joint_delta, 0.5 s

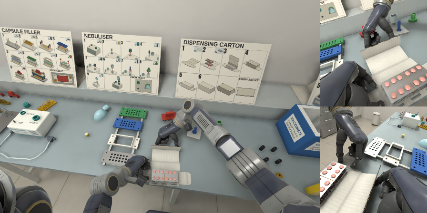R joints 0 47 -47 38 75 -86 -64, 436 21 826, -43 -8 -90, -8 100 -5, 48, tips 14 3 124, 15 90 126, 6 43 75, -10 40 66, -21 39 60. L joints 16 -32 -12 112 26 -47 -13, 320 93 818, 0 -41 -91, -100 2 -1, 18, tips 16 -21 125, 15 -66 126, 6 -44 74, -10 -40 66, -21 -39 60. Torso joints 654. Base. Camera 106 11 1512, 65 8 -76, 13 -99 0

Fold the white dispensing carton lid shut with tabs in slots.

R539443479595477500540499t501500500i500500500m500501499r500499500l500500500 L496497499475511531484484t496489498i500500500m500500500r500500499l500500500 T498 B500500500
